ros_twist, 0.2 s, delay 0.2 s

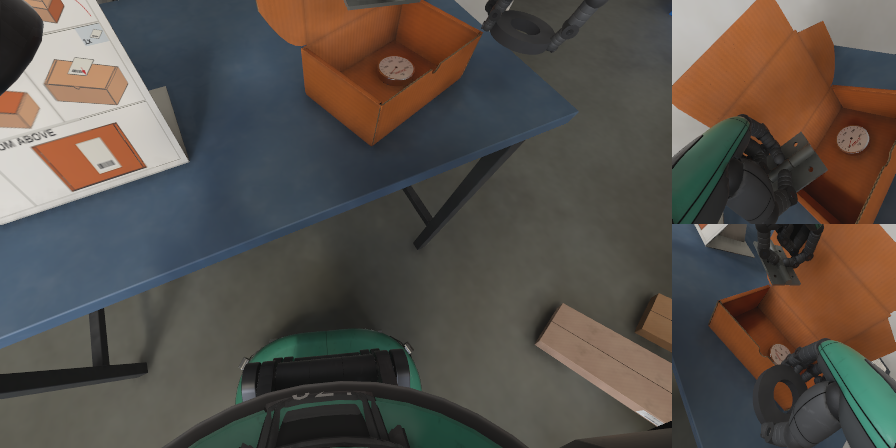R 538 -294 151, 2 3 -100, 57 82 4, 68, tips 15 11 124, 21 95 127, 4 93 125, -13 92 122, -27 91 109. L 551 -92 191, 13 -2 -99, -98 -14 -12, 0, tips 18 -38 106, 18 -61 107, 6 -45 63, -10 -43 56, -22 -42 51. Base. Head -5 50. Camera 184 -7 356, 42 -6 -91, -8 -100 2

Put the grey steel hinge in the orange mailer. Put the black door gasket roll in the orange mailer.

right_twist: {linear: {x: 0.118, y: -0.036, z: 0.044}, angular: {x: -0.03, y: 0.05, z: -0.14}}
right_gripper: {position: 0.053}
right_thumb: {thumb_x: 0.000, thumb_y: 0.000, thumb_z: 0.000}
right_index: {index_x: 0.000, index_y: 0.000, index_z: 0.000}
right_middle: {middle_x: 0.000, middle_y: 0.000, middle_z: 0.000}
right_ring: {ring_x: 0.000, ring_y: 0.000, ring_z: 0.000}
right_little: {little_x: 0.000, little_y: 0.000, little_z: 0.000}
left_twist: {linear: {x: 0.043, y: -0.053, z: -0.074}, angular: {x: 0.05, y: 0.21, z: 0.27}}
left_gripper: {position: 0.000}
left_thumb: {thumb_x: 0.000, thumb_y: 0.000, thumb_z: 0.000}
left_index: {index_x: 0.000, index_y: 0.000, index_z: 0.000}
left_middle: {middle_x: 0.000, middle_y: 0.000, middle_z: 0.000}
left_ring: {ring_x: 0.000, ring_y: 0.000, ring_z: 0.000}
left_little: {little_x: 0.000, little_y: 0.000, little_z: 0.000}
cmd_vel: {linear: {x: 0.000, y: 0.000}, angular: {z: 0.00}}
head: {pan: 0.00, tilt: 0.00}
